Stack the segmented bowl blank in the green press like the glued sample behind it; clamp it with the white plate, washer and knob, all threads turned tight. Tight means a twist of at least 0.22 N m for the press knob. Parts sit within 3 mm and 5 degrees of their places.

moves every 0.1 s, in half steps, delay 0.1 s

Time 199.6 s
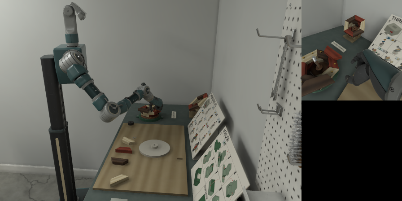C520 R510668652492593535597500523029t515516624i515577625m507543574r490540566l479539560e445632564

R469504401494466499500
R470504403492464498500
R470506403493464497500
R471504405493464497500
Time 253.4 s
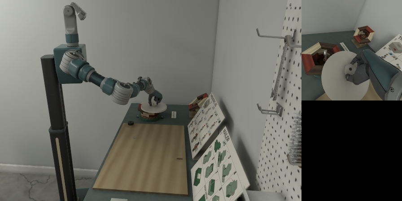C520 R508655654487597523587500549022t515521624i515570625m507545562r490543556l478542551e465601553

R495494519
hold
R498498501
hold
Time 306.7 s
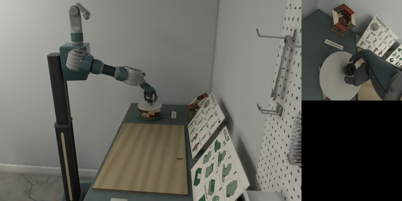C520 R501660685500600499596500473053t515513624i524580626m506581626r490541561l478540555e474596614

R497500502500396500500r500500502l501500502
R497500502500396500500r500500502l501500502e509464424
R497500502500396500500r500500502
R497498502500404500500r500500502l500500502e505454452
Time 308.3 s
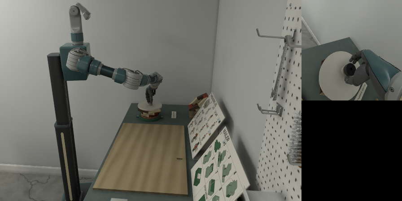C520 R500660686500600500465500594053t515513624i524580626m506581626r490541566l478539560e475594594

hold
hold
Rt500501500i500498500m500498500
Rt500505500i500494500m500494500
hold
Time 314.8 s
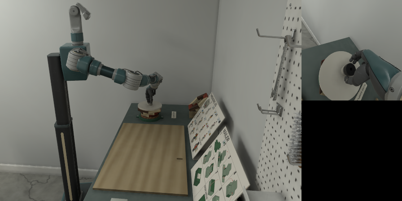C520 R500660686499600500466500594053t515513624i524580625m506581626r490541566l478539559e475595594

hold
hold
R498500504
hold
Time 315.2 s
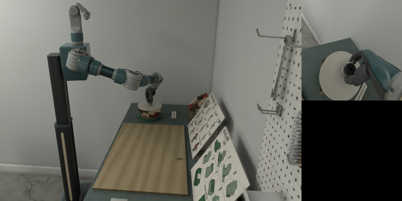C520 R500660685500600500464500593053t515513624i524580625m506581626r490541566l478539559e475595594

R498502504
hold
hold
hold
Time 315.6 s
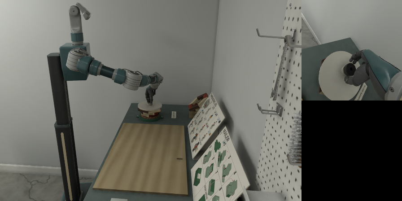C520 R500661686500600500464500593053t515513624i524580625m506581626r490541566l478539559e475595594

Rt500505500i499495500m500495500
hold
Rt500505500i500495500m500495500
Rt500499500i500495500m500495500
Ri500495500m500495500
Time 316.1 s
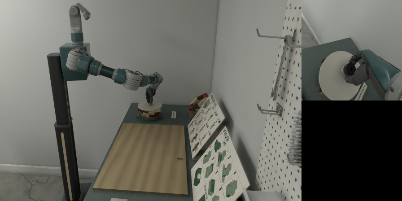C520 R500661686500600500464500593044t515516625i524575625m506575625r490541566l478539559e475595594

Ri500495500m500495500
Ri500495500m500495500
Ri500495500m500494500
Rt500505499i500499499m500498499
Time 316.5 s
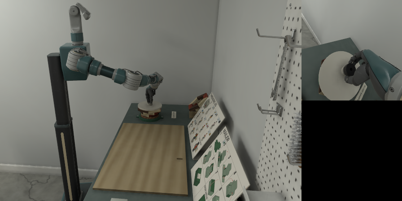C520 R500661686500600500464500593041t515514625i524570626m506570626r490541566l478539559e475595594

Rt500512499i499497499m500496498r500500498l501501498
Rt501518497i499494498m500494497r500500497
Ri499492498m500493497l501501497
R498498501500518500500t501516497i499491498m500491497r500500497
R499498503499546498500m500490497r500500497l500500498
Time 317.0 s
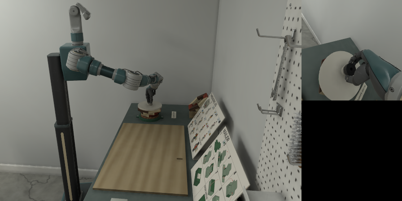C520 R500661686500600500464500593038t515517624i524570625m506570625r490541564l479540557e475595594

R499498503499566498500r500500497l500500498
R498498501500572500500r500500497l500500498
R498498501501572502500e496502474
R498498501501570502500r500501497l500501498e488528481
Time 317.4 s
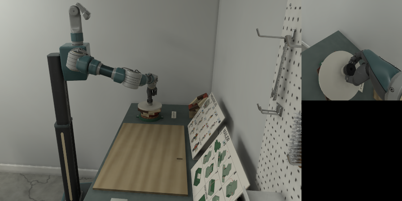C520 R500661686500600499506501600037t515517624i524569625m507570625r490541560l479540554e475591588

R497498502500572500500
R497498502500578500500
R498498501502584499500t503516497r500501498l500501498
R498498501502594499500
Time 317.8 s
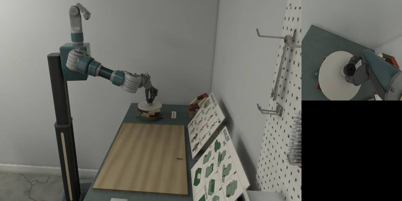C520 R500661686500600499557501582037t514517624i524569625m507570625r490541557l478541552e473598586

R498498501500604500500e487544562
R497498502498608501500
R497498502498608501500
R497498502500610500500e481528599
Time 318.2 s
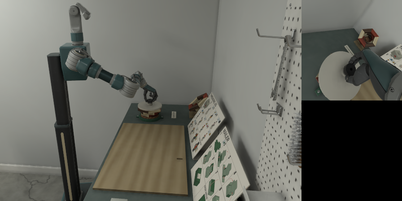C520 R501661685500600500598500522037t515517624i524569625m507569625r490542556l478542551e470607597

R496498500500610500500
R494500501498608501500e486492603
R494500501498608504500e498458600
R495500503499608503500e501442596
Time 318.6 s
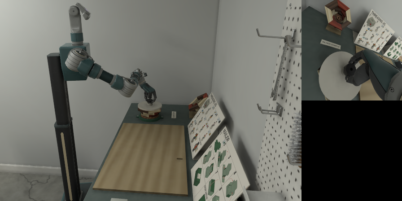C520 R501661685501600501583500444037t514517624i524569625m507569625r490542556l478542551e466611617

R493500504498608501500e496438592
R493500504499608503500t505517497m499491497r499501500e488440587
R493500504501604502500e479454579
R493500504501570502500e481474552
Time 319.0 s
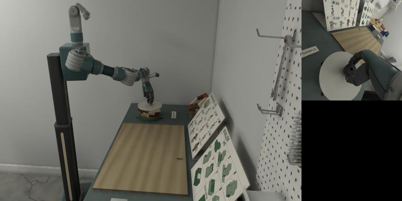C520 R500661684501600500518500402037t514517624i524569625m506570625r490542556l478542551e465599636

hold
hold
R497498502501500502500
Rt503512499i499492499m500492498
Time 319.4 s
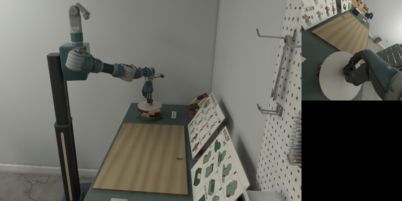C520 R500661685501600499487499401037t515518624i524570625m506570625r490543556l478542551e463596642

R498500504501494502500t501505499i500497499m500497499
R498500504501482502500t500499500i500501500m500501500
R498500504501448502500m500501500
R499498503500414500500t500498500i500501500m500501500
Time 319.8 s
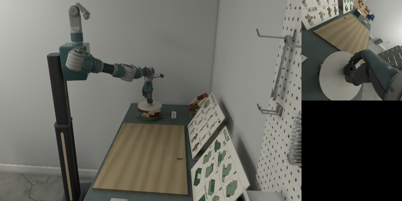C520 R500661685501600499493499400039t515517624i524571625m506571626r490543556l478542551e464596641

R498498501500398500500t500497500i500501500m500501500
R497500502498394501500t500495500i500505500m500505500r500500501l500500501
R497500502498394501500i500507500m501509499r500497503l500499504e524508421
R497498502498394501500t500499500i500506500m501507499r500498506l500499503
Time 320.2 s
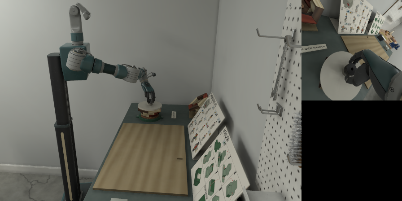C520 R501661685501600500559500419045t515514624i524574626m505575626r490543556l478542551e471594627

R496498500500396500500m501503500r500499504l501498505e520502410
R497498502500396500500r500500503l500500503
R497500502500396500500m500499500r500500502l500500503
R497498502499394498500r500500502e513464419
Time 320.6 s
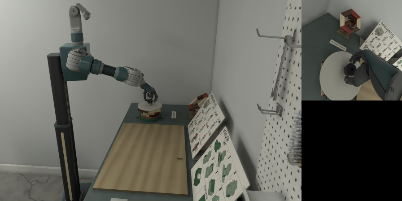C520 R501661686500600500599500486053t515513624i524580625m507581626r490541562l478540556e475595608

R497498502500394500500r500500502
R497500502500396500500r500500502l501500501e507456439
R497500502500408500500r500500502
R497500502501420502500r500500502
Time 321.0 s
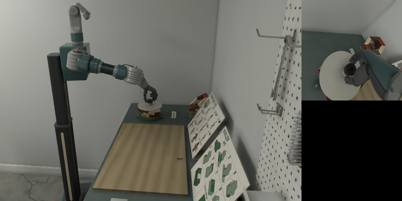C520 R500661686500600499579500561052t515513624i524580625m506580625r490541564l478540558e477586592

R497500502499426503500l500499501
R501498502500438500500
R502496503500448500500
R499500503500452500500
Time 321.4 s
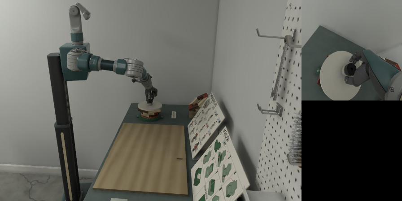C520 R500661686500600499535501594052t515513624i524580625m506580625r490540566l478539559e478576591

R499500503500452500500e493550493
R496500500500444500500e486588492
R496498500500434500500e481596507
R496500500500430500500e480584529
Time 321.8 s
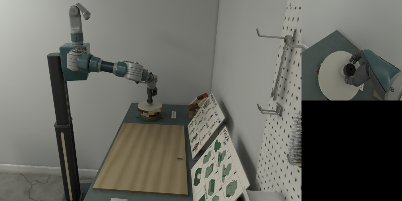C520 R500661686500600499497501600052t515513624i524580625m506580625r490540566l478539559e477584590

R494502501500454500500
R497500502500482500500
R498498501
hold
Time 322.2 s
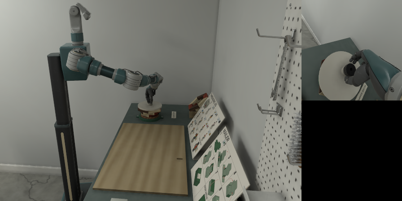C520 R500661686499600500464500593052t515513624i524580625m506580625r490540566l478539559e475595594

hold
hold
Rt500505500i500495500m500495500
hold
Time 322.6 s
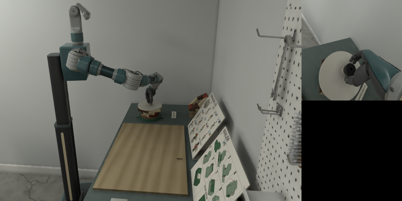C520 R500661686499600500464500593052t515513624i524580626m506580625r490540566l478539559e475595594

Rt500505500i500495500m500495500
Rt500499500i500494500m500495500
Ri500495500m500495500
Ri500494500m500495500
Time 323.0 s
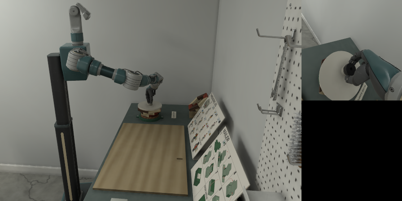C520 R500661686499600500464500593043t515515624i524572626m506573625r490540566l478539559e475595594

Ri500494500m500495500
Ri500499500m500495500
Rt500505500i499498499m500499499l501500500
Rt500511499i499495498m500497498r500500498l501500499
Rt501514498i499494498m500496498r500500497l501500497
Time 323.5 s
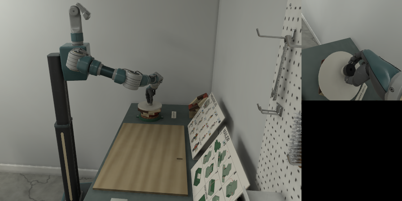C520 R500661686499600500464500593040t515514624i524569626m506569626r490540566l478539559e475595595

Rt501512499
R498500501499514498500i499493499m500494499r500500497l501500497
R498500501499544498500r500500497
R500500500500566500500l500500498
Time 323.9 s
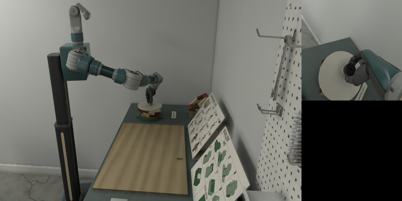C520 R500661686500600500468500595038t515516624i524569625m507570625r490540563l479539556e475595594

R500500500500572500500t501512498i499492498r500500497l500500498
R498500501500570500500t501514498i499491498m499493498l500500498e494506475
R498500501502570499500t502515498i499490498m499492497r500501497l500501498e486534481
R497500499502572499500t502516497l500501498
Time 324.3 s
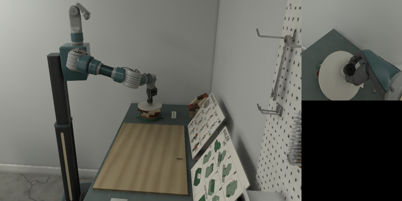C520 R500661686500600499518501598038t514517624i524569626m506570626r490540559l479539554e475592587

R498500501500578500500m500492497r500501498
R498500501500584500500r500501498l500501499
R498500501500592500500
R498500501500602500500e487544560
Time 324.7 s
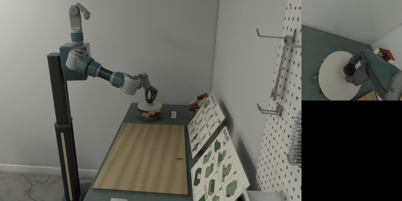C520 R500661686500600500569500573037t514517624i524569626m506570625r490541557l478541552e471601587

R497500502500608500500r500502499
R497500502500608500500e485536589
R497500502500608500500
R496500500498608501500t504516498e475522605
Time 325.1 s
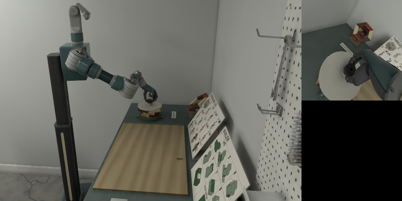C520 R501661685500600501600500504037t514517624i524568626m506569625r490543556l478541551e468610601

R494500501499608503500e486490603
R494502501499608503500e498460600
R494502501498608501500e501446596
R492502503498608501500e499438593
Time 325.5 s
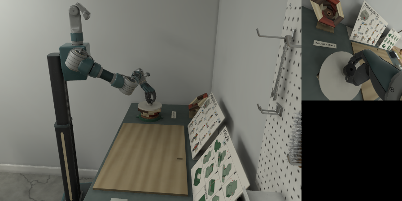C520 R501661685500600501572500430037t513517624i524568626m506569625r490543556l478541551e466609621

R493502504499608503500t505516498e491438588
R495500503500606504500e481450583
R493500504501572502500
R495500503501530502500
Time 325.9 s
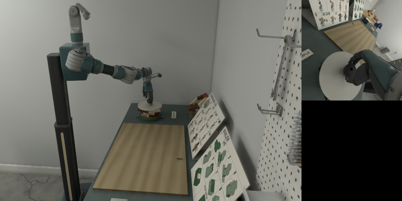C520 R500661684501600500500500400037t514517624i524569626m506570625r490543556l478541551e464597639

hold
hold
R496502505500492500500t504513498i498491498m500493498
R498502504500478500500t502505499i499496499m500497499
